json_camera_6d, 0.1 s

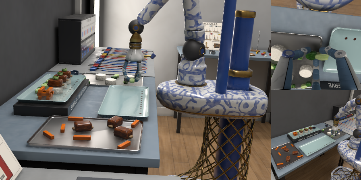R -7 -57 1789, -4 97 25, -45 20 -87, 30, tips 0 -24 146, 17 9 145, -21 13 146. Base. Camera 450, 5 -97 -26
{"arm": {"position": [-0.007, -0.057, 1.789], "rotation": [0.893, 0.148, -0.424, -0.447, 0.204, -0.871], "gripper": 0.030, "thumb": [0.000, -0.024, 0.146], "index": [0.017, 0.009, 0.145], "middle": [-0.021, 0.013, 0.146]}, "base": [0.000, 0.000, 0.000]}

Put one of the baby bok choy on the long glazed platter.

{"arm": {"position": [-0.017, -0.044, 1.735], "rotation": [0.889, 0.150, -0.432, -0.455, 0.202, -0.867], "gripper": 0.015, "thumb": [0.000, -0.021, 0.144], "index": [0.015, 0.010, 0.144], "middle": [-0.014, 0.006, 0.143]}, "base": [0.000, 0.000, 0.000]}
